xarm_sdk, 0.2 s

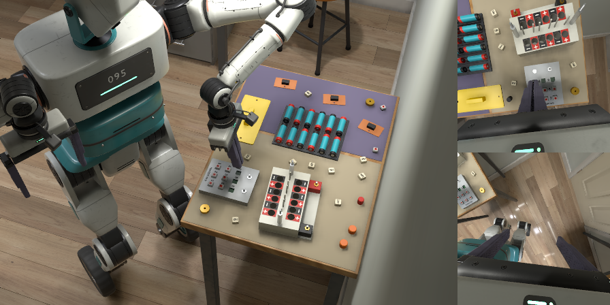R 259 -240 293, 0 0 -100, 0 -100 0, 128. L 348 204 74, 17 11 -98, 57 -82 0, 3. Base. Camera 1114 -363 1384, -49 35 -80, 59 80 -2
right.set_servo_cartesian([258.9, -239.8, 293.0, -180.0, 0.0, 0.0])
right.set_gripper_position(850)
left.set_servo_cartesian([348.1, 204.1, 74.3, 179.9, -11.7, 34.7])
left.set_gripper_position(19)
base.move(0.0, 0.0, 0.0)

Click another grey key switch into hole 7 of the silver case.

right.set_servo_cartesian([259.2, -239.7, 293.0, -180.0, 0.0, 0.0])
left.set_servo_cartesian([348.2, 204.0, 57.0, 179.8, -11.7, 34.7])
left.set_gripper_position(0)
